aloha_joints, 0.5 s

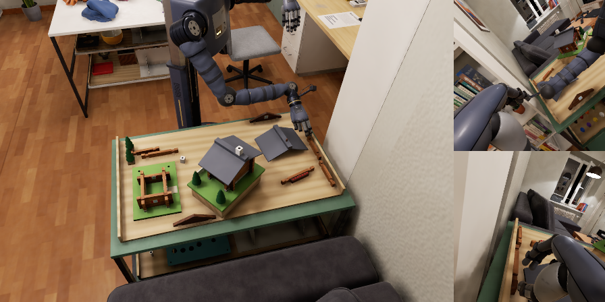R joints 33 3 -44 69 -37 -88 109, 645 -156 70, 46 -18 -87, 36 -86 37, 25, tips 15 27 124, 24 67 126, 6 67 125, -10 40 66, -21 39 60. L joints 31 66 -6 135 99 -71 -6, 389 190 379, 13 -22 -97, -48 84 -26, 96, tips 15 12 123, 21 -106 124, 4 -106 125, -13 -107 122, -28 -104 102. Torso joints 718. Base. Camera 761 -1305 1144, -28 61 -74, 91 42 -1
[0.533, 1.147, -0.109, 2.353, 1.720, -1.248, -0.106, 1.00, 0.015, 0.012, 0.123, 0.021, -0.106, 0.124, 0.004, -0.106, 0.125, -0.013, -0.107, 0.122, -0.028, -0.104, 0.102, 0.569, 0.054, -0.775, 1.197, -0.651, -1.543, 1.911, 0.26, 0.015, 0.027, 0.124, 0.024, 0.067, 0.126, 0.006, 0.067, 0.125, -0.010, 0.040, 0.066, -0.021, 0.039, 0.060, 0.718, 0.000, 0.000, 0.000]

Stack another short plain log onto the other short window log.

[0.532, 1.146, -0.109, 2.352, 1.720, -1.247, -0.107, 1.00, 0.015, 0.012, 0.123, 0.021, -0.106, 0.124, 0.004, -0.106, 0.125, -0.013, -0.107, 0.122, -0.028, -0.104, 0.102, 0.574, 0.041, -0.775, 1.169, -0.653, -1.529, 1.924, 0.26, 0.015, 0.027, 0.124, 0.024, 0.067, 0.126, 0.006, 0.067, 0.125, -0.010, 0.040, 0.066, -0.021, 0.039, 0.060, 0.718, 0.000, 0.000, 0.000]
